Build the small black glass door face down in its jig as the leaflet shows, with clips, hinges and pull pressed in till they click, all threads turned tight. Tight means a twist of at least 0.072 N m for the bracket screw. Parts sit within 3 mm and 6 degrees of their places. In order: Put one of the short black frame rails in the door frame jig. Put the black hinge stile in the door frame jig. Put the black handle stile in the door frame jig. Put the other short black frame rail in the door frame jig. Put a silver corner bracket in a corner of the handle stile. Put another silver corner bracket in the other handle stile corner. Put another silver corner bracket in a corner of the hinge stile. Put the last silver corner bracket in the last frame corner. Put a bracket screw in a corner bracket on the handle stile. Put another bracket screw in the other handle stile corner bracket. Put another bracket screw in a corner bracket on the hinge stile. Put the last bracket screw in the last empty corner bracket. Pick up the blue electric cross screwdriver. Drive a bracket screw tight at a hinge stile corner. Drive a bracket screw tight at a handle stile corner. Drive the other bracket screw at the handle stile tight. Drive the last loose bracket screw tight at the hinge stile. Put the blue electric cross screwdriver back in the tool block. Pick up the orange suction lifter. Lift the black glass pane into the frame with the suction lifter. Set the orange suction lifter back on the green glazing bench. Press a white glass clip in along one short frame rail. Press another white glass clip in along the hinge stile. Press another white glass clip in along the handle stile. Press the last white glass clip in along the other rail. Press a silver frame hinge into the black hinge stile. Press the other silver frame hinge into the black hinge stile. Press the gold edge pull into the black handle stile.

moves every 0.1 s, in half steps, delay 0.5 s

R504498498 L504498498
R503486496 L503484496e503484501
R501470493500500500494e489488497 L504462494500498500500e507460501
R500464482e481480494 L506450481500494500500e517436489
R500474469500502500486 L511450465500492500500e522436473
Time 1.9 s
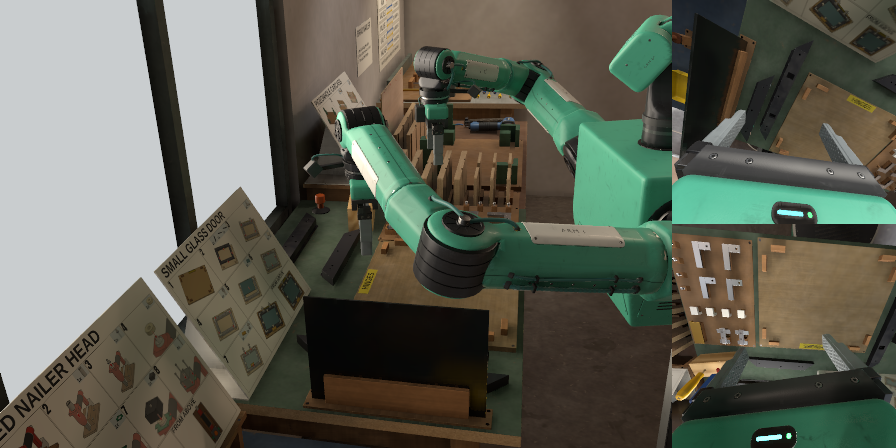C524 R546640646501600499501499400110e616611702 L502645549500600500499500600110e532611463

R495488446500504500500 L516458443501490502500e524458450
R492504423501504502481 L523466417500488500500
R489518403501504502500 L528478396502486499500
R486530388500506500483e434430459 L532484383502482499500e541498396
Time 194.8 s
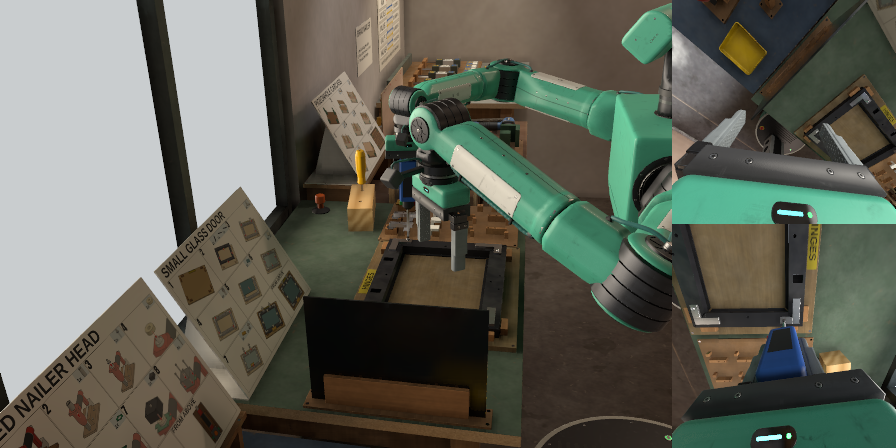C524 R531665662499600499400499508042e602614722 L532633507500600500466500594110e586612440

hold
hold
hold
R503546503
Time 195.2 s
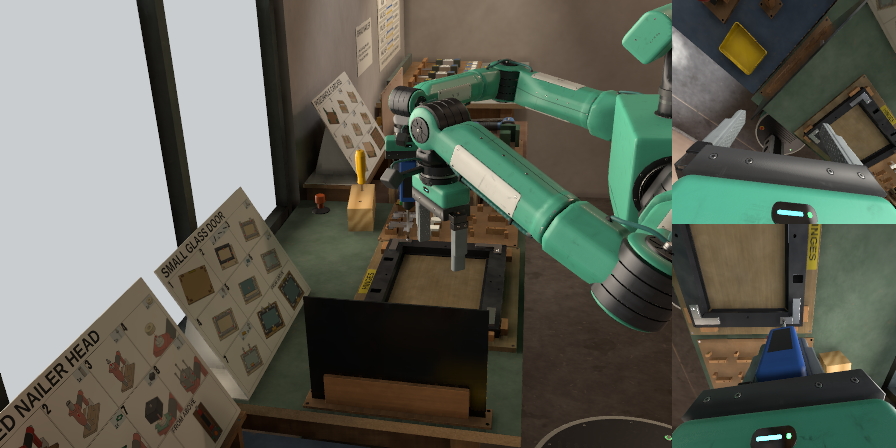C524 R531665662499600499400499508042e602614722 L532633507500600500466500594110e586612440

R503548503
hold
hold
hold
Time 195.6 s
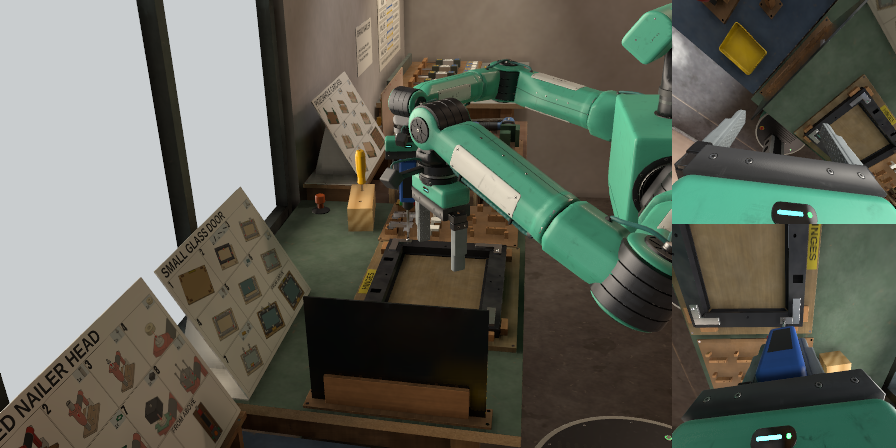C524 R531666662499600499400499508042e602614722 L532633507500600500466500594110e586612440

hold
R501544504
R501546504
R501546504499502498500
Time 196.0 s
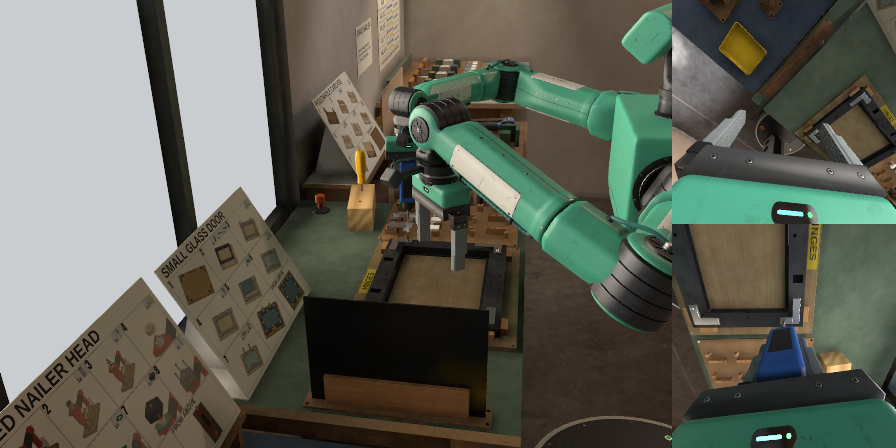C524 R531666662499600499400499508042e602614722 L532633507500600500466500594110e586612440

R502548506
hold
R504548505498504501500
R504548505500494500500
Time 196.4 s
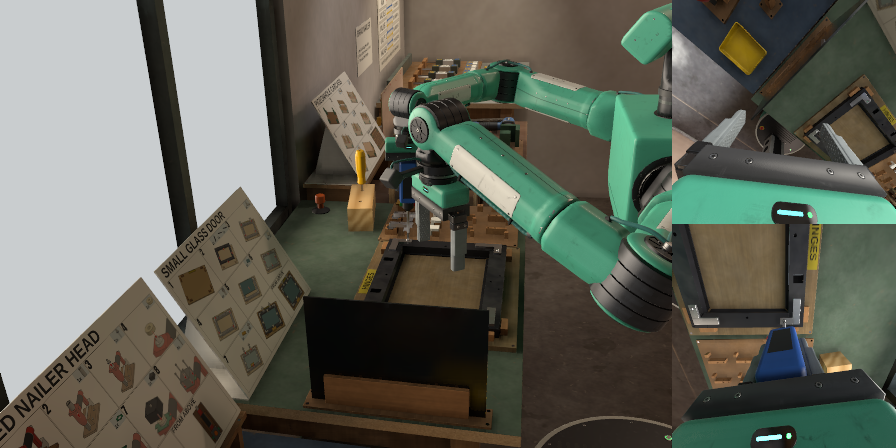C524 R531666662499600499400499507042e602614722 L532633507500600500466500594110e586612440

R502548506500482500500
R502548506500476500500
R502548506500476500500
R501548504500482500500
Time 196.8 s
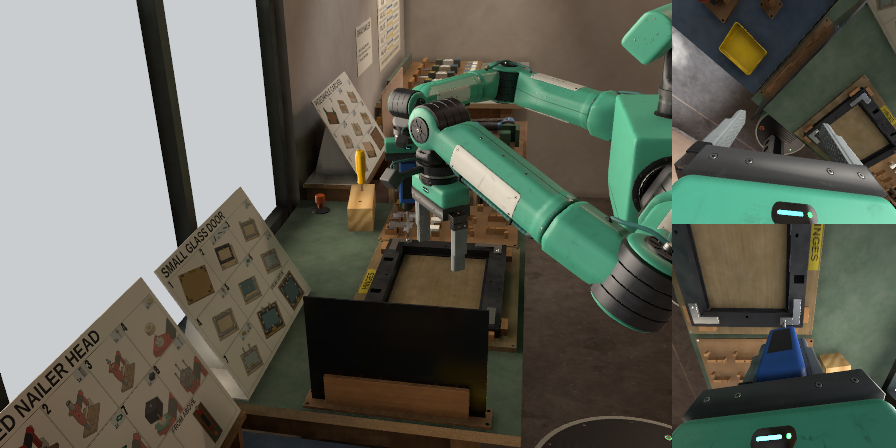C524 R531666662499600499400499505042e602615722 L532633507500600500466500594110e586612440

hold
hold
R501526504
R502506506
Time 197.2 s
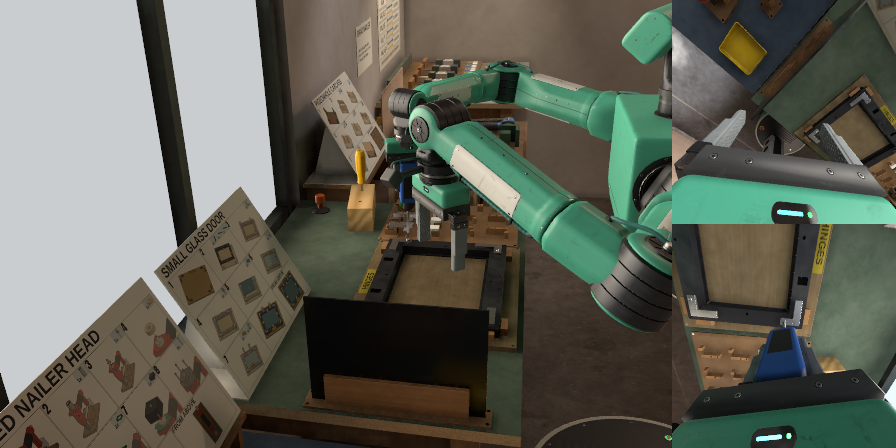C524 R532667662499600498400499493042e603615723 L532633507500600500466500594110e586612440

R504492505
R505482503
hold
R506488500
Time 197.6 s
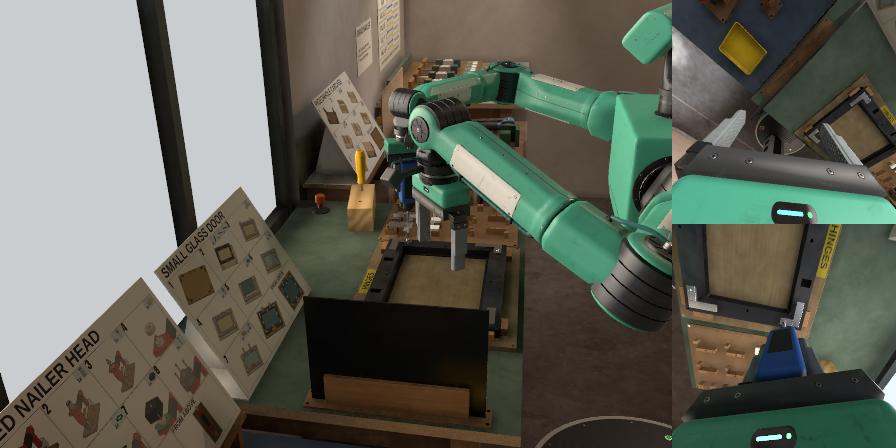C524 R531667662499600498401499487042e603615723 L532633507500600500466500594110e586612440

hold
hold
hold
hold
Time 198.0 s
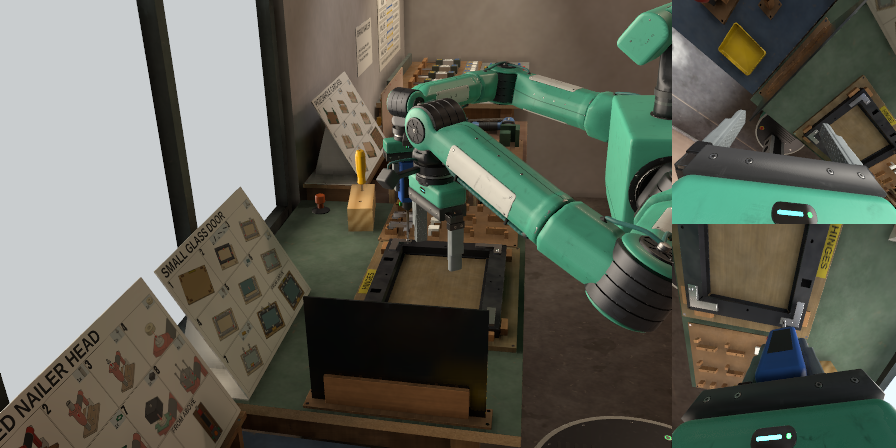C524 R531665662499600498401499487042e603614723 L531633508501600500466500594110e586612440

R505476503500502500500
R507458508500504500500
R511450522500508500500
R519458537500510500500
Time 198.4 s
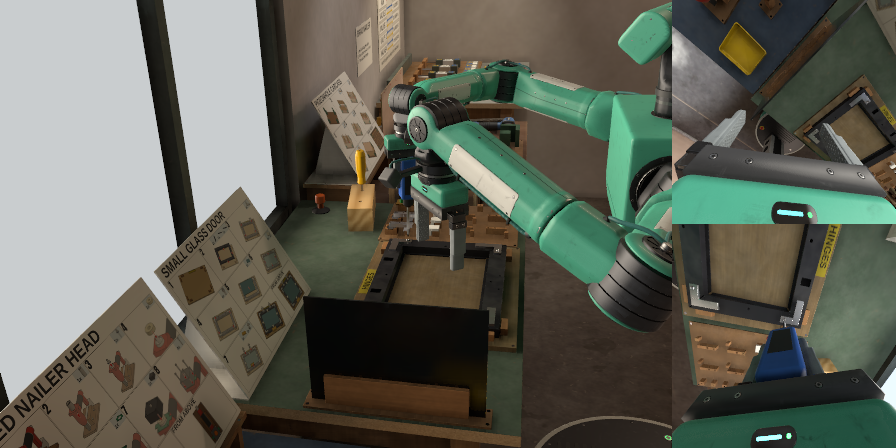C524 R531664662499600498401499487042e603614723 L531633507501600500466500594110e586612440

R529464560500512500500
R538470579500516500500e554494537
R545478596499518498500e568498544
R550486605499520498500e578504546
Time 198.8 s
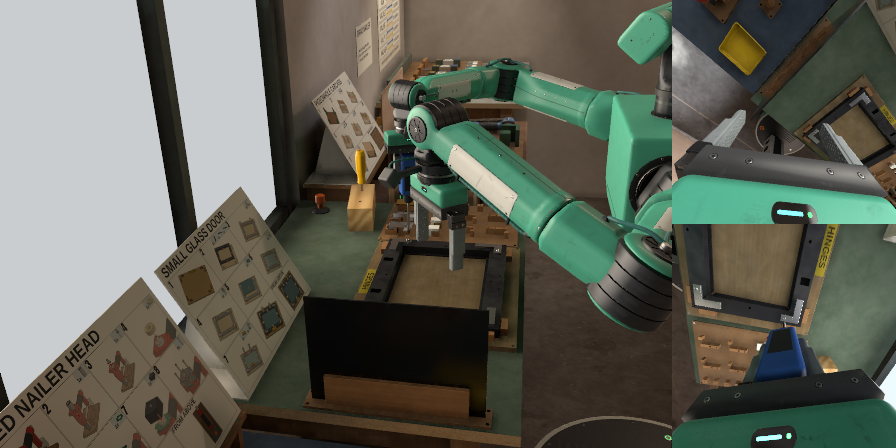C524 R532659663499600499401499489042e605612724 L531633507501600500466500594110e586612440

R552490611500520500500e581508543
R552490611500520500500e578510538
R553490608502520499500e577514533
R550490608502520499500e572514527
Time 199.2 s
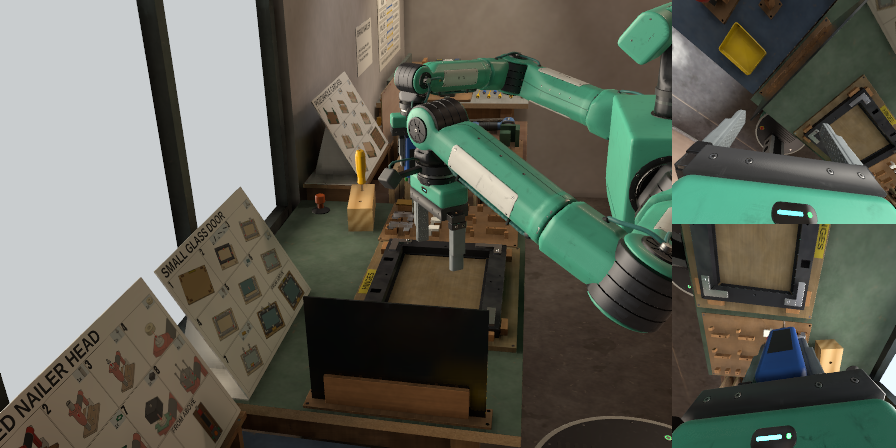C524 R538652677499600498400499499042e616610732 L531633507501600500466500594110e586612440

R547492602500520500500e564512521
R544496595499518498500e560508517
R536504575500514500500e545510511
R528514556500510500500
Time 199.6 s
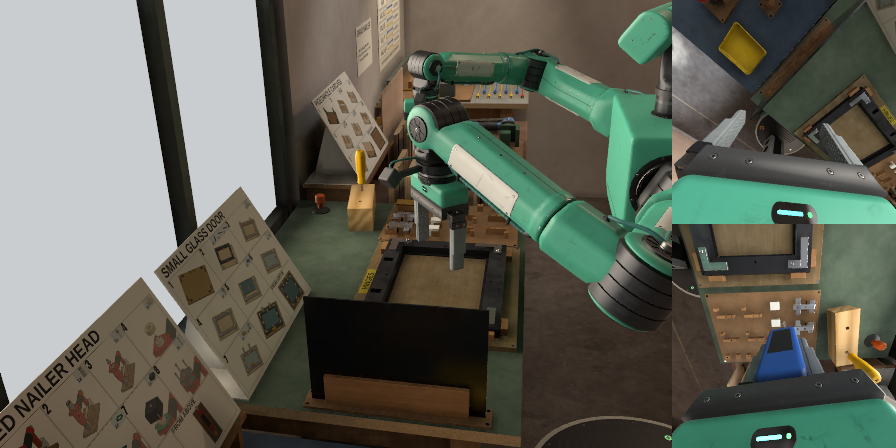C524 R547651697499600498401499512042e630612739 L531633508501600500466500594110e586612440

R516520531500508500500
R509522516500506500500
R504514505
hold
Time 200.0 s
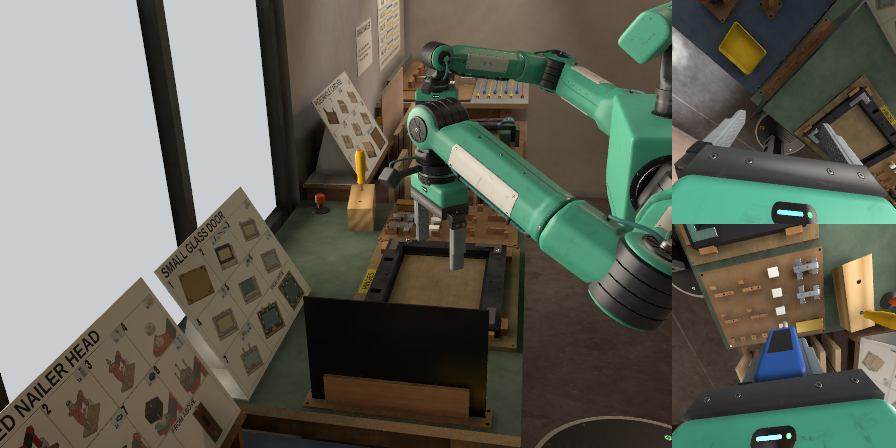C524 R558650721500600497404500527042e648615744 L531633508501600500466500594110e586612440

hold
hold
R502496499
hold
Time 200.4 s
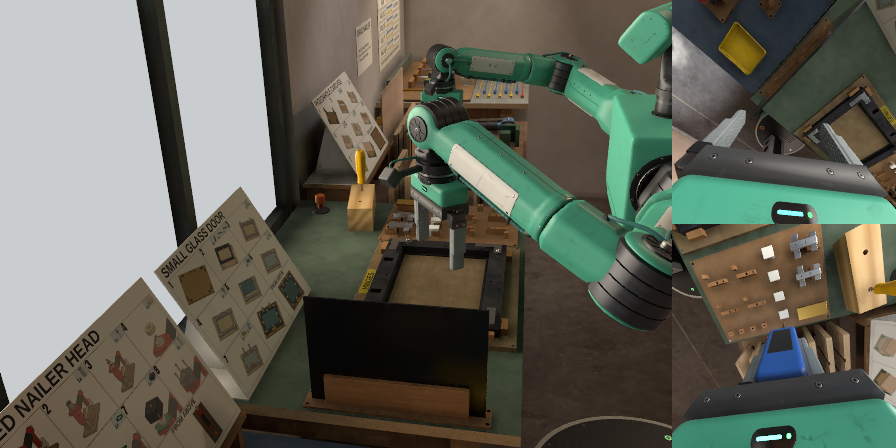C524 R561654727499600497405500532042e651617745 L531633508501600500466500594110e586612440

R500496497
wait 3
R502492499 L502496499
R502484499e494486500 L502488499e497488503
R502472499e496472498 L503474500e497474500
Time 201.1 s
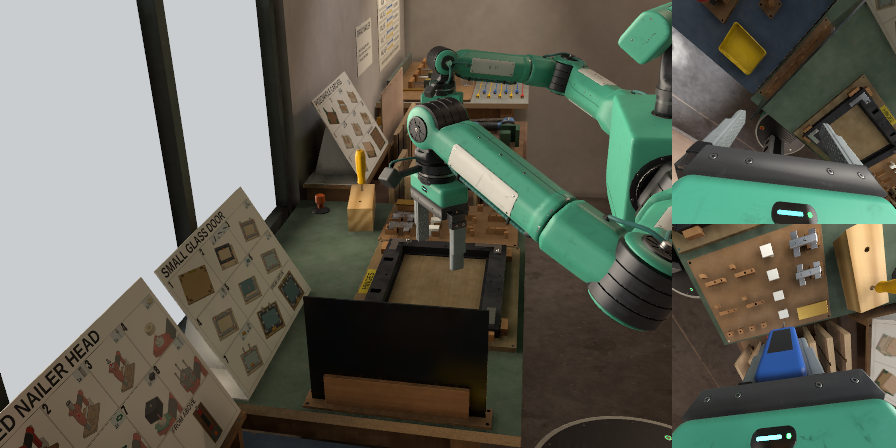C524 R561655727499600498405500532042e651617745 L531633508501600500466500594110e586612440

R504458499e496458498 L504460499e498460501
R504450499e494458500 L504452499e497458503
R503446500e493458498 L503448497e495456504
R502452499e493460498 L502456499e496458501
R502454499e494458500 L502458499e497458503
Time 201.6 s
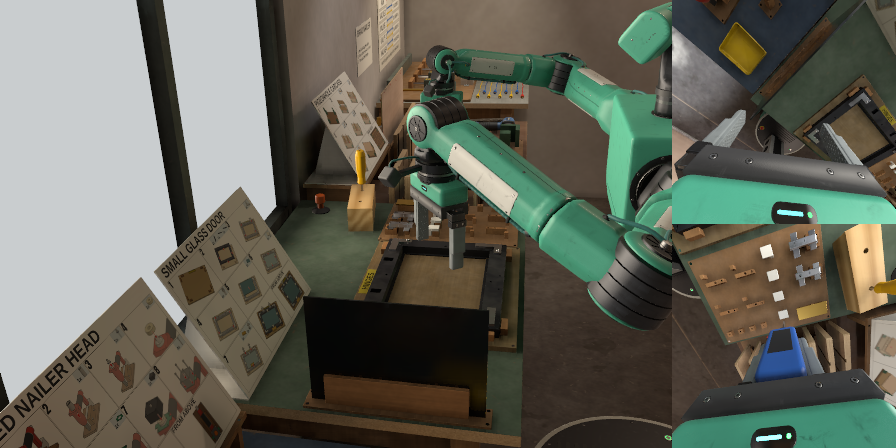C524 R561653727499600498405500532042e651615745 L531631508501600500466500594110e586610440

R502456499e494458500 L503460500e497460503
R502458499e494460500 L504460499e497462503
R504458499e494460500 L503460497e497462503
R503458500e494462500 L502460499e497460503
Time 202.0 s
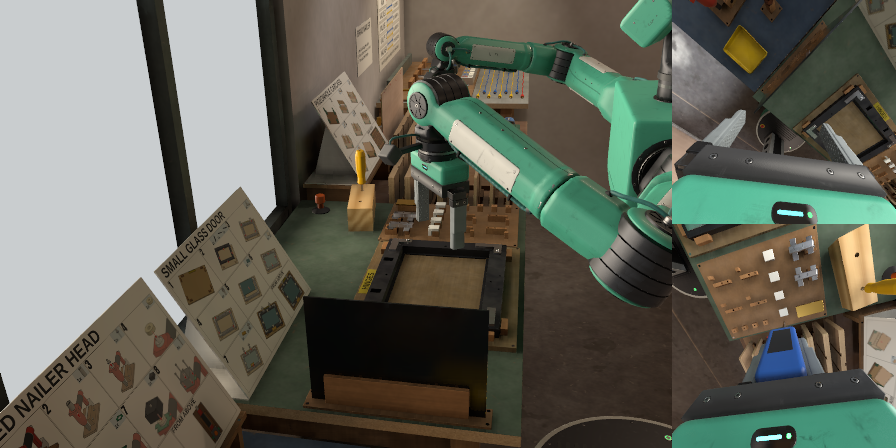C524 R561644727499600498405500532042e651606745 L531621508500600500466500594110e586601440

R502460499e494462500 L502462499e497462503
R502460499e494462500 L503462500e497462503
R503460497e494462500 L502464499e497464503
R504460499e494464500 L503464497e497464503
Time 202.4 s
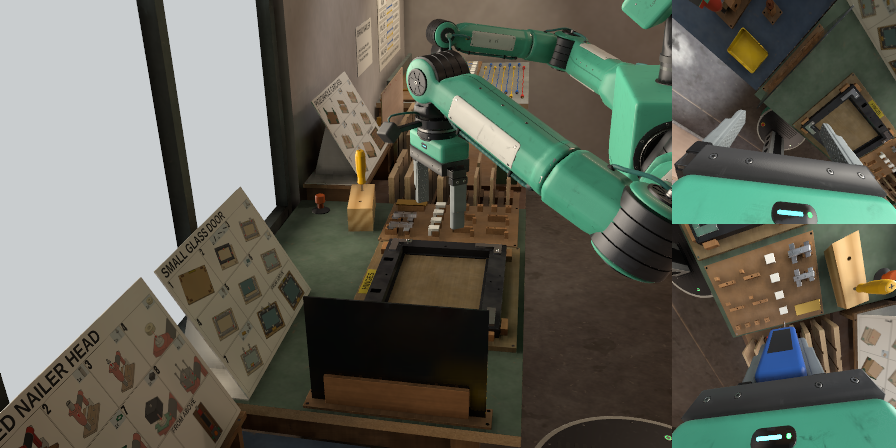C524 R561636727499600498405500532042e651599745 L532614508501600500466500594110e586595440

R503462500e494464500 L503464497e496464501
R502456499e494458500 L504458499e497458503
R502456499e494458500 L503458500e497456503
R503462497e494460500 L503464500e498460501
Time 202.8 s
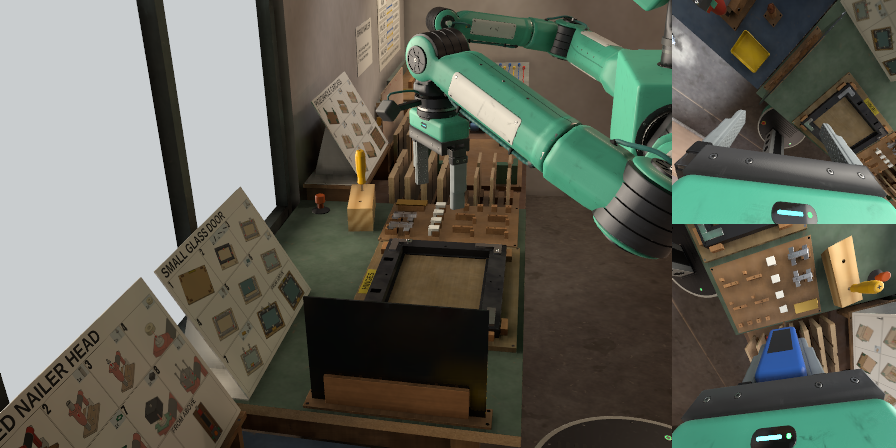C524 R561627727499600498405500532042e651590745 L531605508501600500466500594110e586585441

R504476499e497468500 L502478499e500470500
hold
hold
hold
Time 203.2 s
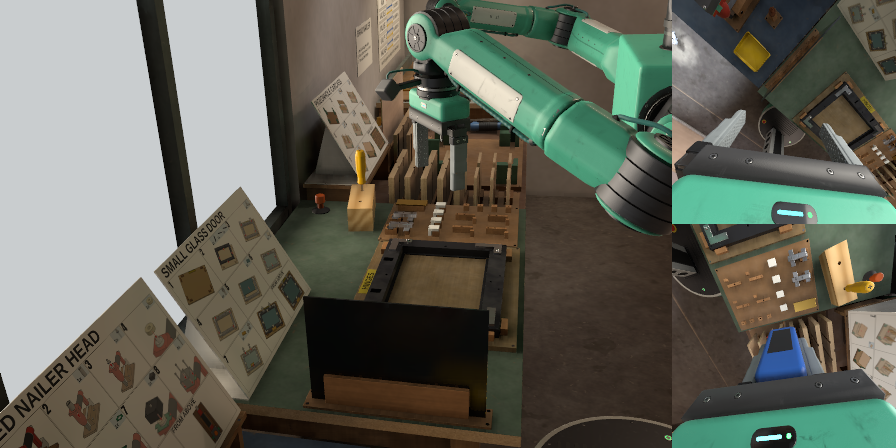C524 R561619727499600498405500532042e651581745 L531597508501600500466500594110e586576440

hold
R502494499
B502499502
B510495513
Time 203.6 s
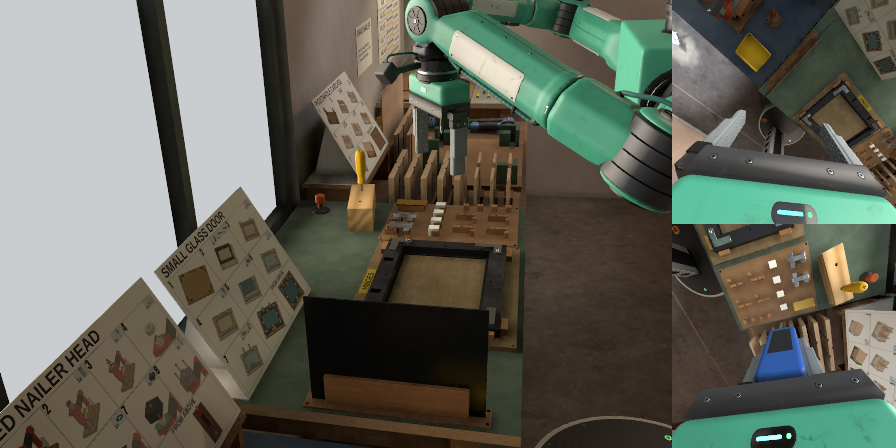C524 R561616727499600498405500532042e651578745 L531593508501600500466500594110e586573440

B523488530
B536481546
B545477556
B548477559
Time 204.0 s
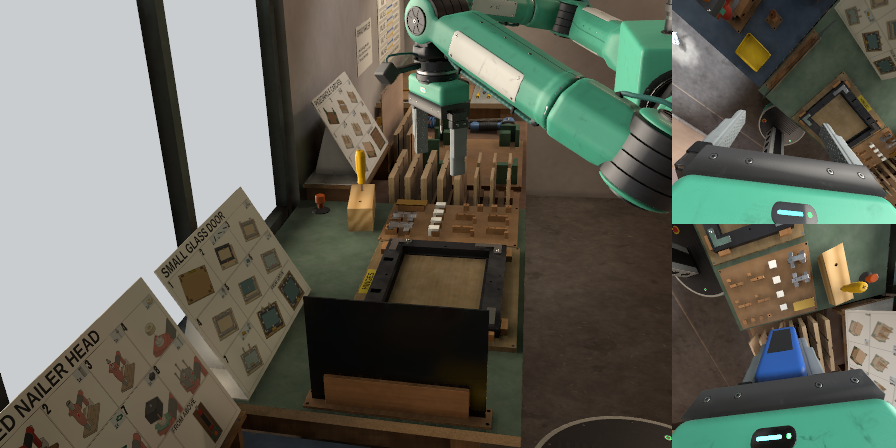C524 R561616727499600498405500532042e651578745 L531593508501600500466500594110e586573440

B544478555
B535482545
B521489528
hold
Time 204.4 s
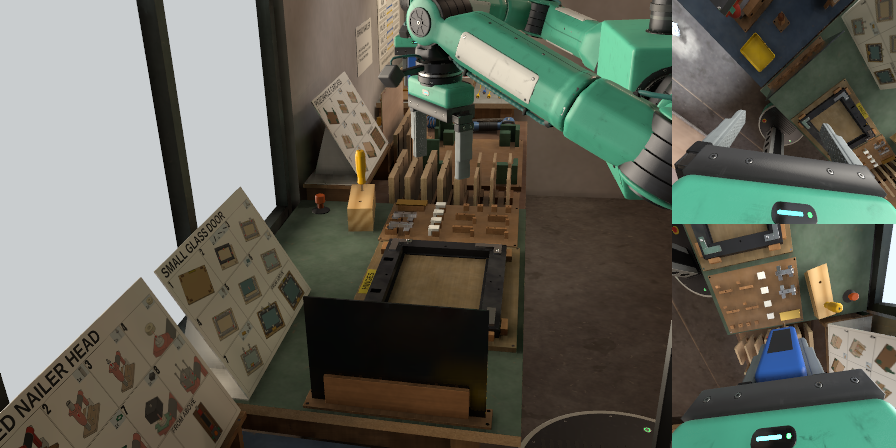C524 R532616722500600498402500520042e619577751 L530593501501600500455500589110e592573441

hold
L508496498
hold
hold
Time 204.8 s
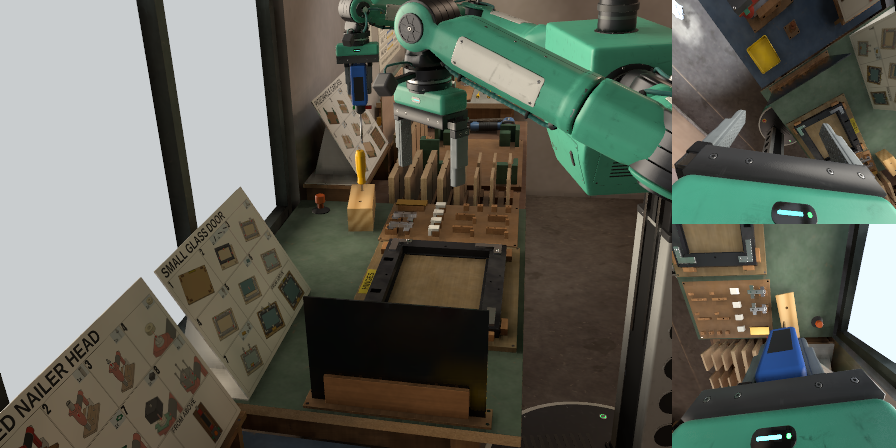C524 R501616715501600497400501507042e586577754 L527594495501600500444500583110e599573443

hold
hold
hold
hold
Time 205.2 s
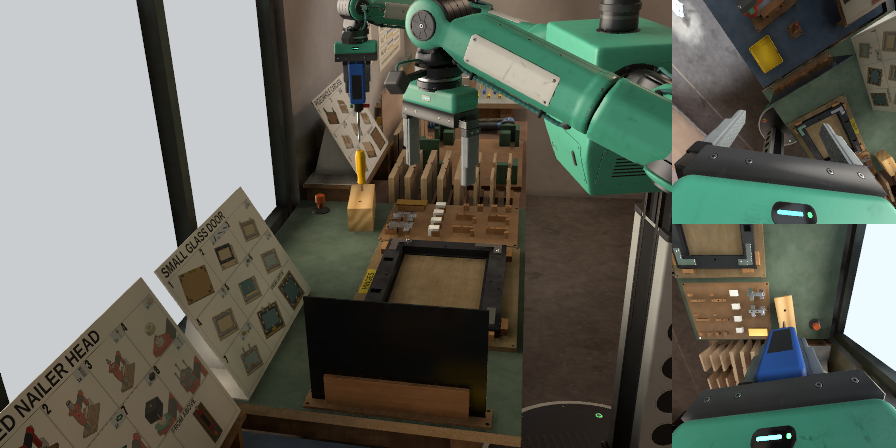C524 R503615714500600498400500507042e585577754 L529593494500600500443500582110e599573443

hold
R500520500
R500546500
R502570504
